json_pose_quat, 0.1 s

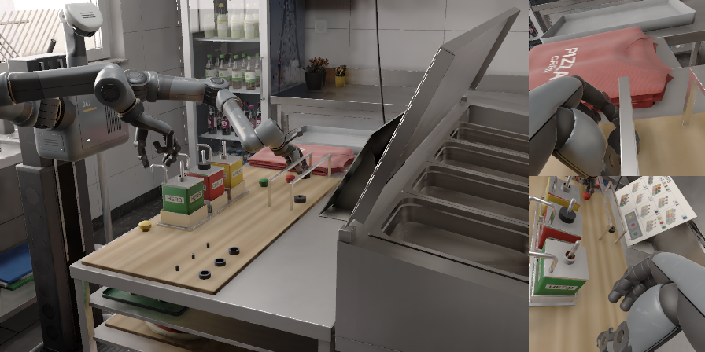R 528 -279 233, -2 -2 -100, 58 81 -3, 36, tips 17 21 124, 26 73 125, 6 73 125, -13 40 66. L 665 365 30, 42 13 -90, 29 -96 -1, 18, tips 16 -23 123, 26 -69 125, 6 -44 68, -13 -40 60. Base. Camera 1389 -1451 649, -41 86 -31, 90 43 -2
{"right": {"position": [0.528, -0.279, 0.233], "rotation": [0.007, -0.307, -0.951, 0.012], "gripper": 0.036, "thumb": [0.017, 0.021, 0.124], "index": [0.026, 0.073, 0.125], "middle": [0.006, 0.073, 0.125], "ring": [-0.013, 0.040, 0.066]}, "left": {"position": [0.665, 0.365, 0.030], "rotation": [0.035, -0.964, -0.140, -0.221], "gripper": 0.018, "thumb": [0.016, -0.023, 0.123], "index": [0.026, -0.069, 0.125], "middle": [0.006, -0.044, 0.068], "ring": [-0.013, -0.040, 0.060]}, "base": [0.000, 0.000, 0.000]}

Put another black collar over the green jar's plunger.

{"right": {"position": [0.528, -0.280, 0.233], "middle": [0.006, 0.073, 0.124]}, "left": {"position": [0.656, 0.363, 0.043], "gripper": 0.003, "thumb": [0.018, -0.033, 0.121], "index": [0.025, -0.060, 0.122], "middle": [0.006, -0.044, 0.066], "ring": [-0.013, -0.040, 0.059]}}
